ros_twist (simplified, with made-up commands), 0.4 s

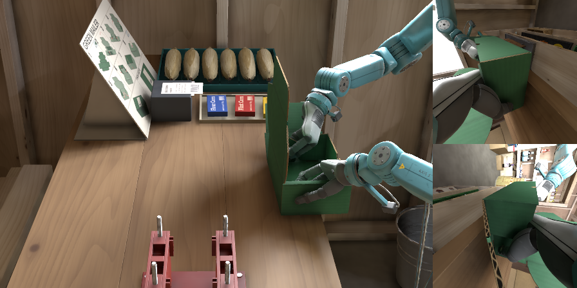R 496 -100 24, 73 5 -68, -6 100 1, 0, tips 12 39 122, 21 52 125, 4 51 124. L 484 114 44, 79 8 -61, -6 100 4, 4, tips 15 -37 122, 22 -55 124, 4 -57 122. Base. Camera 668 1201 772, -1 -88 -48, -100 1 0

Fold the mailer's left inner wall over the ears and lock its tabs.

right_twist: {linear: {x: 0.000, y: 0.000, z: 0.000}, angular: {x: 0.00, y: 0.00, z: 0.00}}
right_gripper: {position: 0.000}
right_thumb: {thumb_x: 0.000, thumb_y: 0.000, thumb_z: 0.000}
right_index: {index_x: 0.000, index_y: 0.000, index_z: 0.000}
right_middle: {middle_x: 0.000, middle_y: 0.000, middle_z: 0.000}
left_twist: {linear: {x: -0.001, y: 0.000, z: -0.025}, angular: {x: 0.02, y: 0.00, z: 0.01}}
left_gripper: {position: 0.000}
left_thumb: {thumb_x: 0.000, thumb_y: -0.005, thumb_z: 0.000}
left_index: {index_x: 0.001, index_y: -0.008, index_z: 0.004}
left_middle: {middle_x: 0.000, middle_y: 0.000, middle_z: 0.000}
cmd_vel: {linear: {x: 0.000, y: 0.000}, angular: {z: 0.000}}
